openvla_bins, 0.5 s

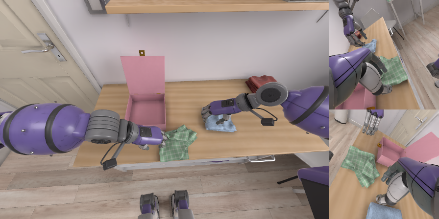R 214 52 495, 0 57 82, -96 -22 15, 38, tips 15 20 124, 21 74 125, 4 73 126, -13 74 122. L -44 146 435, 0 57 82, -97 19 -13, 35, tips 15 -22 124, 21 -72 125, 4 -72 125, -12 -73 122. Base. Head -5 55. Camera 1309, 0 -57 -82

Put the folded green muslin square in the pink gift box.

128 128 128 128 128 128 101 128 128 128 128 128 128 128 128 128 128 128 128 161 130 132 128 140 143 86 128 129 128 128 129 128 128 129 128 128 128 128 128 128 128 128 128
